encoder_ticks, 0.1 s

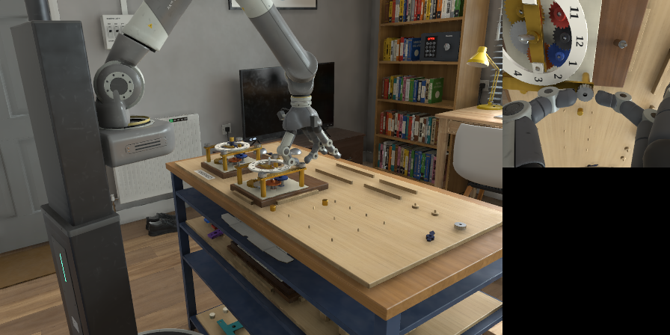R joints 27 32 -1 114 -9 40 -31, 494 -233 109, 0 0 -100, 99 -15 0, 25, tips 0 -25 158, 30 122 160, 0 23 161, -30 121 161. Torso joints 835. Base. Camera -376 -1000 461, 63 72 -30, 74 -67 -5
2358,2411,2035,3341,1942,2505,1699,25,0,-25,158,30,122,160,0,23,161,-30,121,161,835,0,0,2048

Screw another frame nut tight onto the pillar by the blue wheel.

2424,2412,2115,3342,1866,2506,1436,25,0,-26,158,30,125,157,0,23,160,-30,125,156,835,0,0,2048
